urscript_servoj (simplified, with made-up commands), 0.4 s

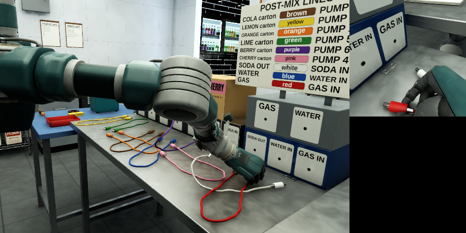R joints 88 40 -120 86 -151 58 -19, 706 -234 833, 59 26 -77, 40 -92 0, 3, tips 17 33 124, 16 59 125, 7 43 69, -9 40 62, -21 39 56. Torso joints 658. Base. Camera 98 -747 1195, 49 84 -23, 86 -50 3
servoj([1.5446, 0.7010, -2.0986, 1.4928, -2.6325, 1.0072, -0.3351])
rq_move(248)
set_thumb([0.017, 0.033, 0.124])
set_index([0.016, 0.059, 0.125])
set_middle([0.007, 0.043, 0.069])
set_ring([-0.009, 0.040, 0.062])
set_little([-0.021, 0.039, 0.056])
set_torso([0.658])
set_base([0.000, 0.000, 0.0000])

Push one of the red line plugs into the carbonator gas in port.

servoj([1.5631, 0.7103, -2.0957, 1.5083, -2.6150, 1.0182, -0.3542])
rq_move(255)
set_thumb([0.018, 0.059, 0.114])
set_index([0.020, 0.035, 0.114])
set_middle([0.007, 0.043, 0.065])
set_ring([-0.009, 0.040, 0.058])
set_little([-0.021, 0.040, 0.054])
set_base([0.000, 0.000, -0.0004])
